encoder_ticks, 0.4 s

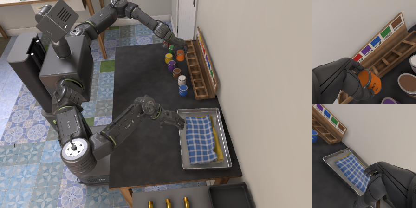R joints 122 74 -120 124 64 -61 58, 500 -291 151, 5 0 -100, 100 0 5, 72, tips 13 -3 104, 17 82 105, 3 82 105, -11 82 102, -23 82 89. L joints 104 49 -112 98 59 -55 66, 621 227 118, 9 1 -100, -99 -5 -9, 41, tips 13 -11 104, 18 -65 105, 3 -64 105, -11 -59 102, -23 -60 92. Torso joints 636. Base. Camera 431 -829 998, 1 62 -79, 100 -8 -5
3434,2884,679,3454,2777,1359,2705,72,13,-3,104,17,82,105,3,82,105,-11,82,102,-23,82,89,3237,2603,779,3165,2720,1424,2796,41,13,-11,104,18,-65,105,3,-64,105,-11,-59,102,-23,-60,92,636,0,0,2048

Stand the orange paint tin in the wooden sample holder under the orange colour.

3434,2884,679,3454,2777,1359,2705,73,13,-4,104,17,82,105,3,82,105,-11,82,102,-23,83,89,3226,2601,782,3097,2758,1463,2719,23,16,-45,95,18,-46,101,4,-55,103,-11,-59,102,-23,-60,92,636,0,0,2048
